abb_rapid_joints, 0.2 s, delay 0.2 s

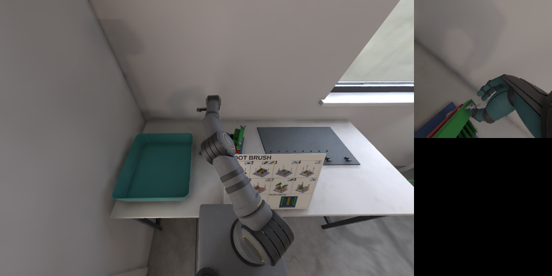R joints -37 63 -49 56 40 39 6, 686 125 162, 0 0 -100, 99 -14 0, 28, tips 13 19 105, 20 59 106, 5 60 106. Torso joints 580. Base. Head 0 50. Camera 17 159 748, 64 0 -77, 0 -100 0
MoveAbsJ [-36.5,63.3,-49.3,56.2,40.3,39.4,6.0], vmax, fine, tool0;
g_MoveTo 27.6;
Set_thumb [13.2,19.2,104.7];
Set_index [20.0,59.3,105.5];
Set_middle [5.3,59.5,105.6];
Set_torso [579.8];
Set_base [0.0,0.0,0.0];
Set_head [0.0,49.9];

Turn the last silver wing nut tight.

MoveAbsJ [-35.9,61.7,-49.0,56.6,40.1,40.3,4.8], vmax, fine, tool0;
g_MoveTo 27.8;
Set_thumb [12.7,19.2,104.6];
Set_index [20.0,59.4,105.5];
Set_middle [5.8,59.4,105.6];
